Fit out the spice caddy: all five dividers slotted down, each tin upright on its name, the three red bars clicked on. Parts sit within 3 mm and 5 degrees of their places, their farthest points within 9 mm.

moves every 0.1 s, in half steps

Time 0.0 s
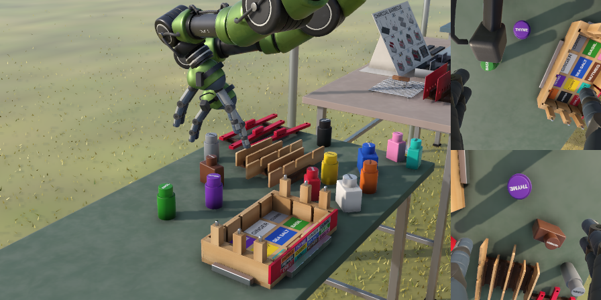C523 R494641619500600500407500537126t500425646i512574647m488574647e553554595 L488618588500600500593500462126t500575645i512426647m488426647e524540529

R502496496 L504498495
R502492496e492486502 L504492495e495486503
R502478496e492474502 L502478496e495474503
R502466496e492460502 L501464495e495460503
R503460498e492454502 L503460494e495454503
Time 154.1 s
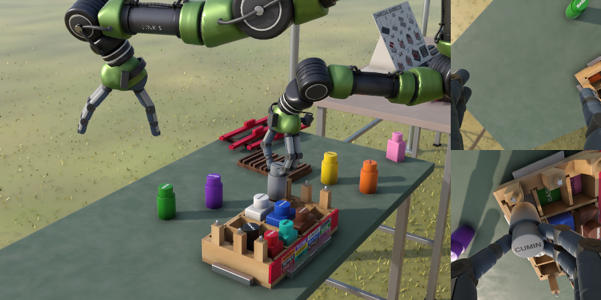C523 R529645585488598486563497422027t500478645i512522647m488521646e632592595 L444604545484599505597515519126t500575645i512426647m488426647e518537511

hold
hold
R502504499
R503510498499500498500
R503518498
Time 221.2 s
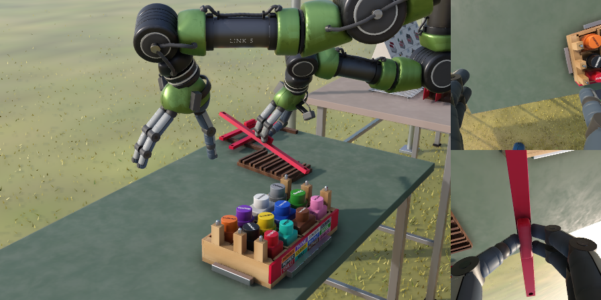C523 R523635610450586500450471418008t500487644i512512646m488512646e626593615 L477604508483599499584515552126t500575645i512426647m488426647e558537503

R484496410525398483500
R482496406524398481500
R482498402522396482500
R481500397519396482500
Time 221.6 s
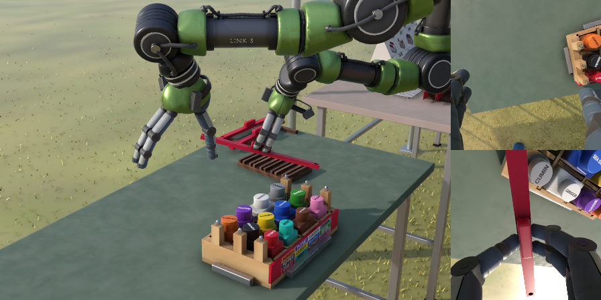C523 R520635595462592488497486401008t500487644i512512646m488512646e621593613 L477604508483599499584515552126t500575645i512426647m488426647e558537502

R480504391517396481500
R478508388517398481500
R479522389514404480500
R481534400512414481500
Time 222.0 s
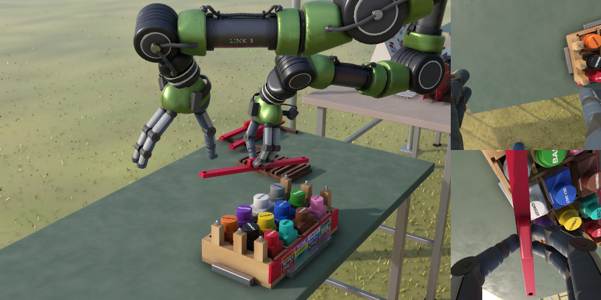C523 R516637574486597481561493421008t500487644i512512646m488512646e612592608 L477604508483599499584515552126t500575645i512426647m488426647e558537503

R488546428509436483500
R496548461506460490500
R501536486501480495500
hold
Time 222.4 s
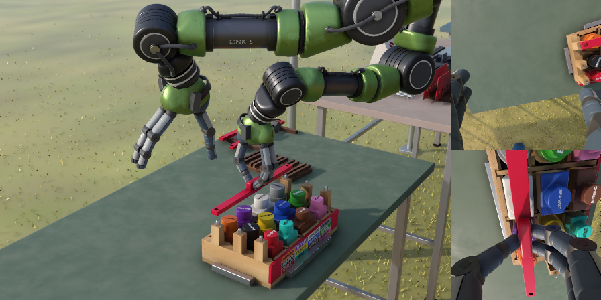C523 R515645564499599484581491442008t500487644i512512646m488512646e606591605 L477604508483599499584515552126t500575645i512426647m488426647e558537503

hold
hold
hold
hold
hold
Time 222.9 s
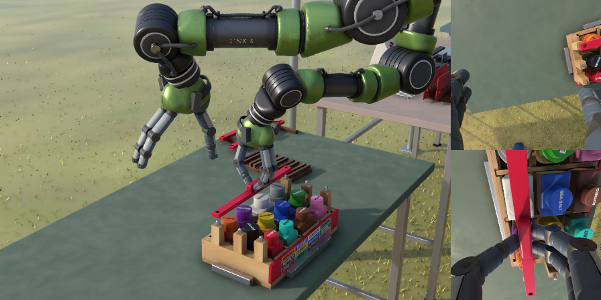C523 R515646564500599483582491443008t500487644i512512646m488512646e606591605 L477604508483599499584515552126t500575645i512426647m488426647e558537503

R501500502
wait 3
R501502502501500497500
R500506500500500496500
R500508500
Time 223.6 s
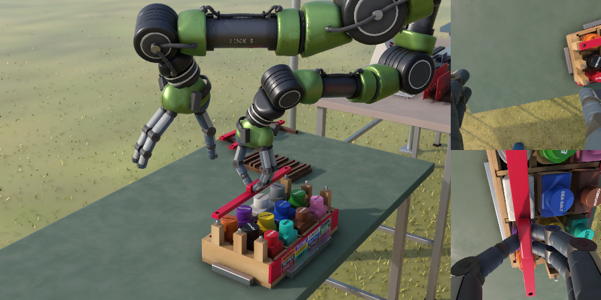C523 R515646565501599483581490443008t500487644i512512646m488512646e605591604 L477604508483599499584515552126t500575645i512426647m488426647e558537503

R503508501
R503506501
R504506502
R503506501
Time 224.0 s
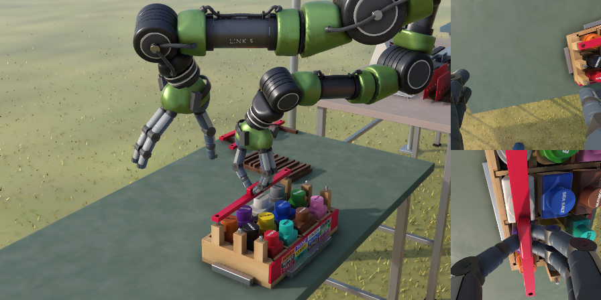C523 R515648565502599483581489443008t500487644i512512646m488512646e605591604 L477604508483599499584515552126t500575645i512426647m488426647e558537502

R502506499
R502506499
R502506499
hold
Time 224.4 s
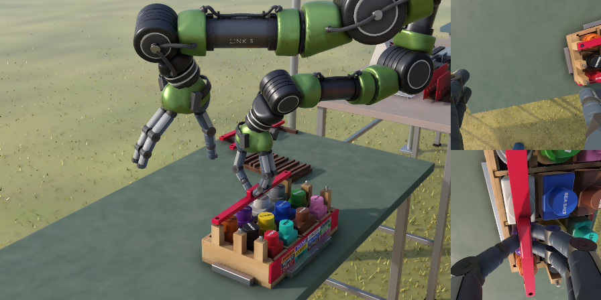C523 R515649564502599483581489443008t500487644i512512646m488512646e605591604 L477604508483599499584515552126t500575645i512426647m488426647e558537503

hold
hold
R503502501
R501506502t500518492m500482491
R501514502
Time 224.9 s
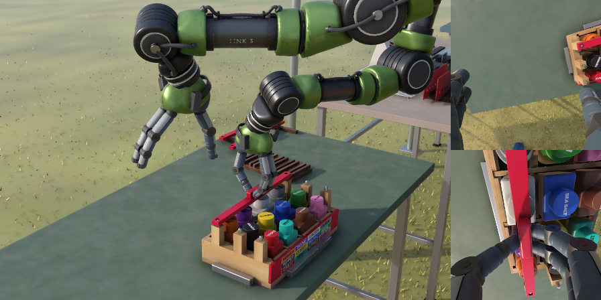C523 R515650564502599483581489443008t500487644i512512646m488512646e605591604 L477604508483599499584515552126t500575645i512426647m488426647e558537503

R501520502
R503524501
R503530501
R504534502501500497500t500520491i500484493m500483493
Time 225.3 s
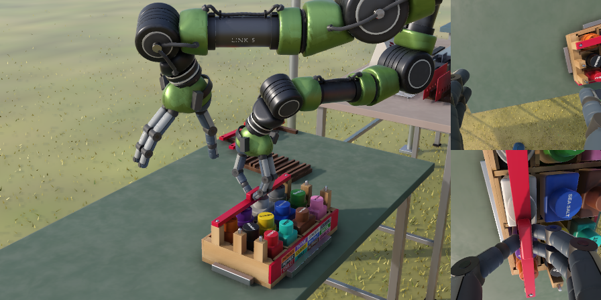C523 R514652564501598483581489443008t500487644i512512646m488512646e605591604 L478604508483598499584515552126t500575645i512426647m488426647e558537502

R504534502
R504534502
R505530501
R505518501
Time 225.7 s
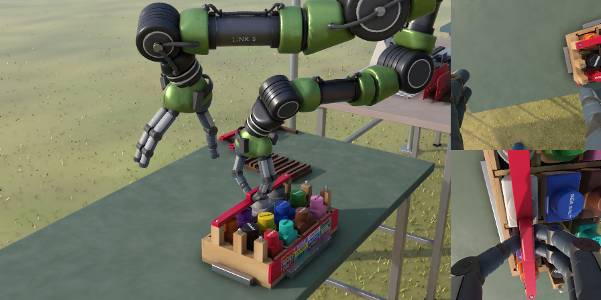C523 R514652565501598483581489443008t500489643i512513645m488513646e604591604 L478604508483598499584515552126t500575645i512426647m488426647e558536502

R505506501
R505496501
R505488501
R505486501
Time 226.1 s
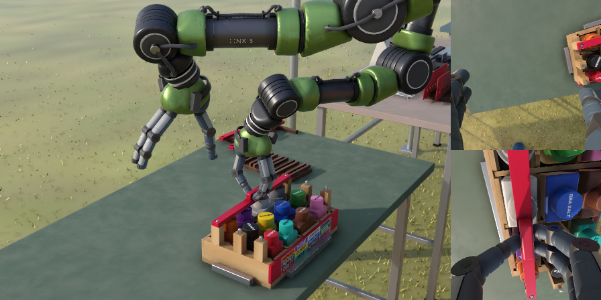C523 R514651565502599483581488443008t500488643i512513646m488513647e604591604 L477604508483599499584515552126t500575645i512426647m488426647e558537502

R504486500
hold
hold
hold
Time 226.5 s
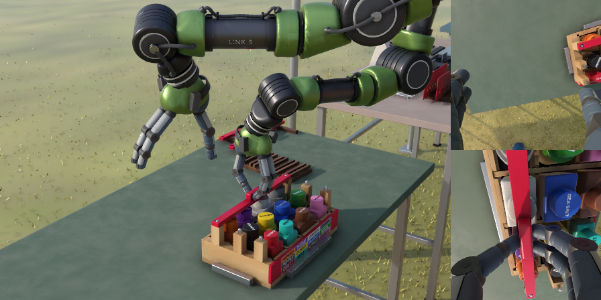C523 R514651564502599483581488443008t500487644i512512646m488512647e605591604 L477604508483599499584515552126t500575645i512426647m488426647e558538502

hold
R503494501t500516493i500488495m500488495
R501498502t500506498i500496499m500496499
Rt500499500i500501500m500501500
R501496502t500498500i500502500m500502500
R501482502500502500500t500497499i500503499m500503499
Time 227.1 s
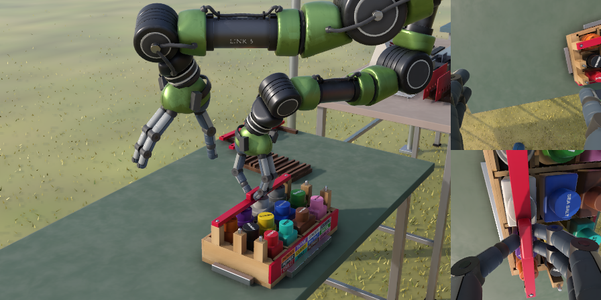C523 R514651565502599483581489443012t500485645i512514647m488514647e605591604 L477604508483599499584515552126t500575645i512426647m488426647e558537503

R501468506500506500500t500496499i500504499m500504499
R505460527499522505500t500493501i500506500m500507500
R508462553496544509500m500506500
R512474583494568513500
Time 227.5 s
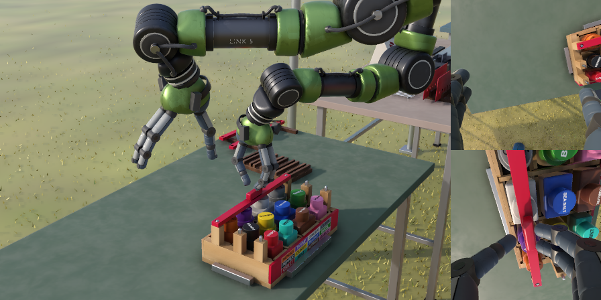C523 R514645569498598482574490434024t500479645i512520646m488520647e607591606 L477604508483599499584515552126t500575645i512426647m488426647e558537503

R512484604491586517500i500502500
R515494612490598518500
R514498610489602516500
R511500602488604514500
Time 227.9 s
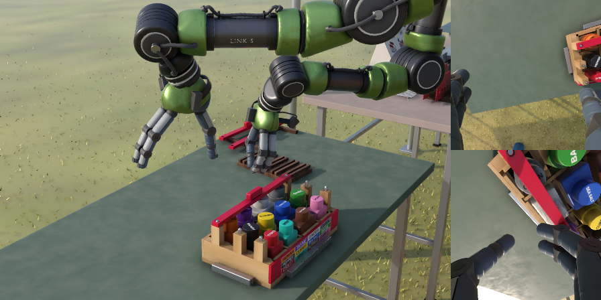C523 R516643587478596482530489405027t500478646i512521646m488522647e615593611 L477604508483599499584515552126t500575645i512426647m488426647e558537503

R509500599485604514500
R511500593482604513500
R509498590479602512500
R509498587479602512500
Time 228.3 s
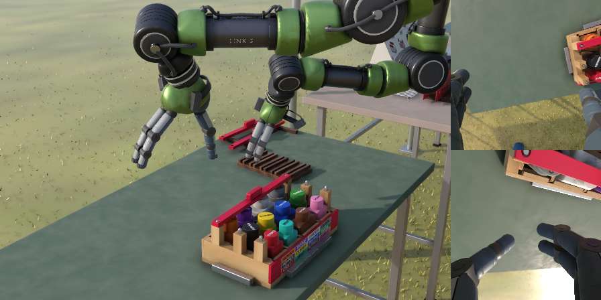C523 R517643604462592491470479407027t500478646i512521646m488522647e617593613 L477604508483599499584515552126t500575645i512426647m488426647e558537502

R510500584478602513500
R509500583475602512500
R508500581473600513500
R508498581471600514500
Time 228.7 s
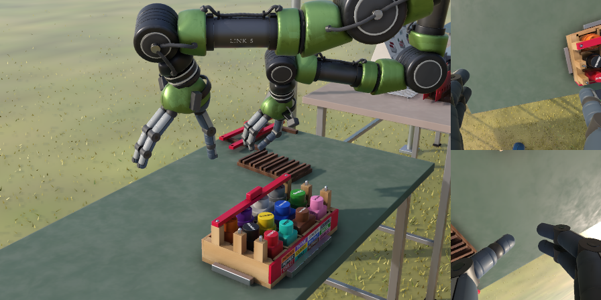C523 R518643619453588503426463445027t500478646i512521646m488522647e617593614 L477604508483599499584515552126t500575645i512426647m488426647e558537502

R509498578470600515500
R509498578467600515500
R506498578463598512500
R506498578462598511500
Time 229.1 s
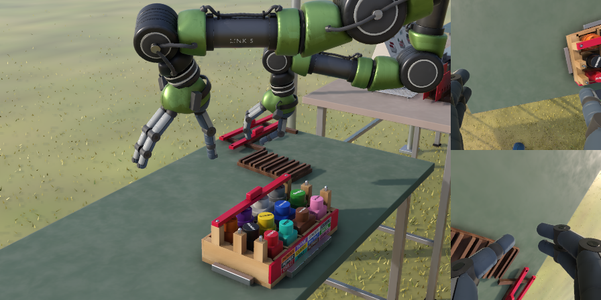C523 R519643633452586515413451504027t500478646i512521646m488522647e616593615 L477604508483599499584515552126t500575645i512426647m488426647e558537502

R506498578463598508500
R506498578462598506500
R506498578461598504500
R506498578462598502500
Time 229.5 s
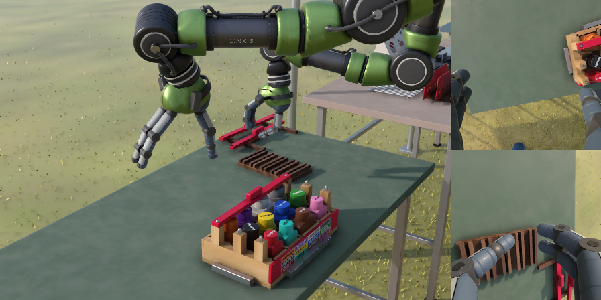C523 R519643645458588521431454555027t500478646i512521646m488522647e613593618 L477604508483599499584515552126t500575645i512426647m488426647e558537502

R506498578461598500500
R506498578463598501500
R506496578464598502500
R506498578466600501500
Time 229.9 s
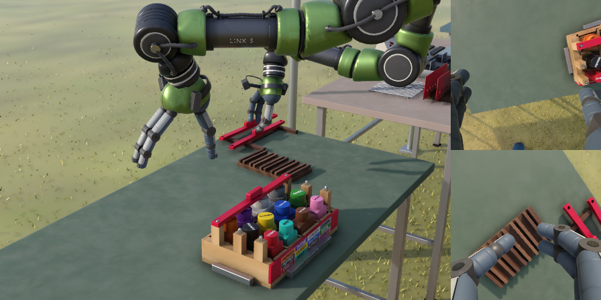C523 R520643660472594521483474595027t500478646i512521646m488522647e609592623 L477604508483599499584515552126t500575645i512426647m488426647e558537502

R505496580469600502500
R505498580469600502500
R506498582472602503500
R506498582474602504500
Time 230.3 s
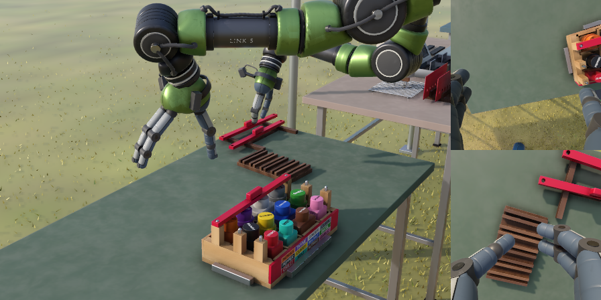C523 R521643674482597516541493591027t500478646i512521646m488522647e606591628 L477604508483599499584515552126t500575645i512426647m488426647e558537502

R507498584476602503500
R507502587479602503500
R508506588480604502500
R507512591482604501500
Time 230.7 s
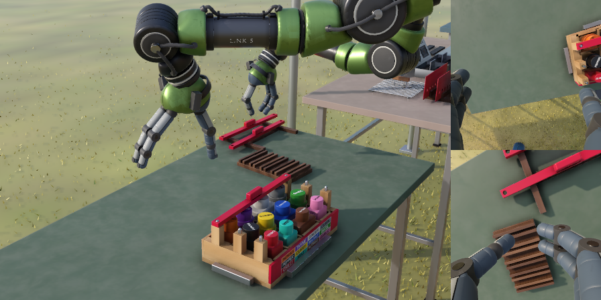C523 R522644688489599511582503557027t500478646i512521646m488522647e605590632 L477604508483599499584515552126t500575645i512426647m488426647e558537502

R508518593484604500500
R508528597486604499500
R508534600488604495500
R508544600490600494500
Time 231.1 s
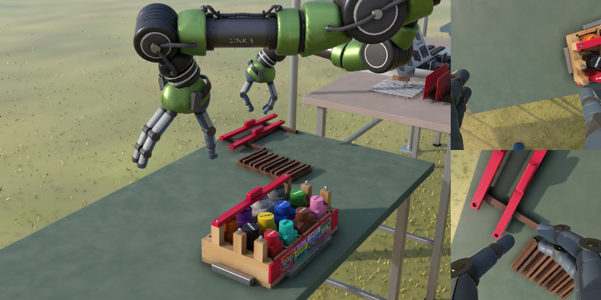C523 R523649706496600504599505489027t500478646i512521646m488522647e602587639 L477604508483599499584515552126t500575645i512426647m488426647e558537502

R506548596491592493500
R505546580494574494500
R506536561497554495500
R506522534500530496500
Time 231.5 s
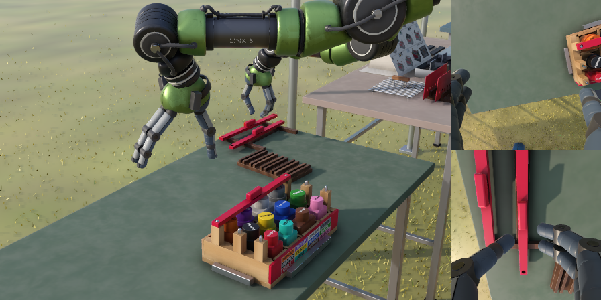C523 R523657721500600499583499444027t500478646i512521646m488522647e594582648 L477604508483599499584515552126t500575645i512426647m488426647e558537502

R504508514501514497500
hold
hold
hold
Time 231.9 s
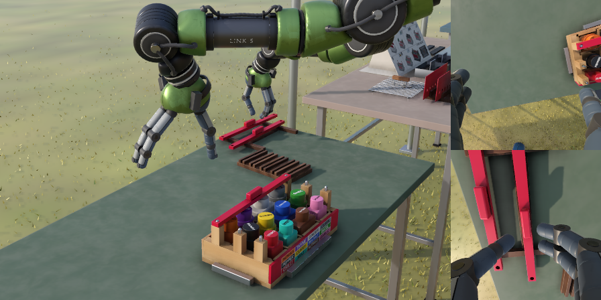C523 R524658723501600499579498439027t500478646i512521646m488522647e593581650 L477604508483599499584515552126t500575645i512426647m488426647e558537502

hold
hold
R502518496508500493500t500501500i500499500m500498500
R501538495515500489500
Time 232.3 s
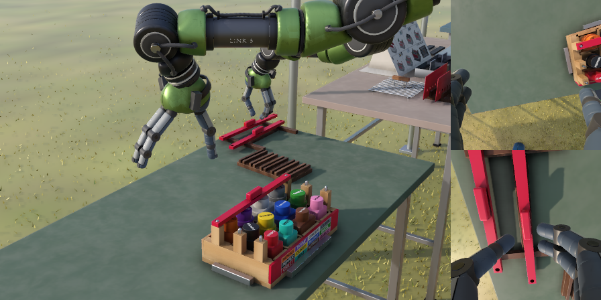C523 R524659723502600500579498439027t500478646i512521646m488522647e592580650 L477604508483599499584515552126t500575645i512426647m488426647e558537502

R500558493518498487500m500499500
R500562496516498488500
R502554496
R503536498505500497500
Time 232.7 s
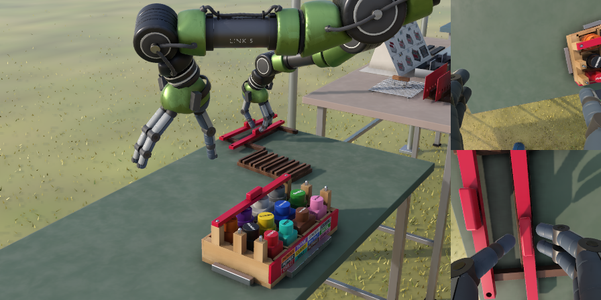C523 R523670723510599509580498439025t500479646i512521646m488521647e588578651 L477604508483599499584515552126t500575645i512426647m488426647e558537502

R503520498
hold
hold
hold
hold
